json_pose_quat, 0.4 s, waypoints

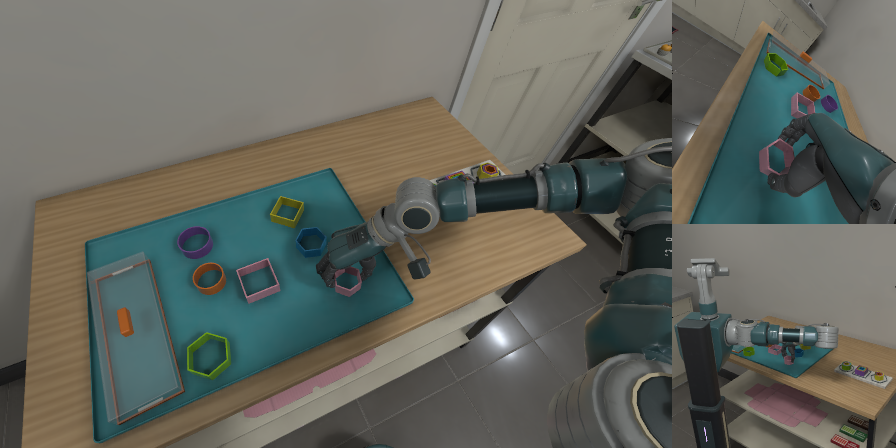R 411 -270 870, 1 0 -100, 67 74 1, 48, tips 15 14 124, 24 77 125, 6 77 126, -10 40 61, -21 40 55. Base. Camera 231 10 1493, 36 -47 -80, -77 -64 3
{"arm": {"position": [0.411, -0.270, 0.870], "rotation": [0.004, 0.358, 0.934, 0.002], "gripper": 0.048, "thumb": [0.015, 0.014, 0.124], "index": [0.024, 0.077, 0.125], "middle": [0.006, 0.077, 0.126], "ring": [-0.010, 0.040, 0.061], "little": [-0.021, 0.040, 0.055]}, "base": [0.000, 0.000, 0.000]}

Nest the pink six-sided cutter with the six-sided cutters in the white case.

{"arm": {"position": [0.398, -0.333, 0.920], "rotation": [0.003, 0.433, 0.901, -0.001], "gripper": 0.034, "thumb": [0.015, 0.026, 0.123], "index": [0.023, 0.071, 0.124], "middle": [0.006, 0.071, 0.124], "ring": [-0.010, 0.041, 0.058], "little": [-0.021, 0.040, 0.053]}}
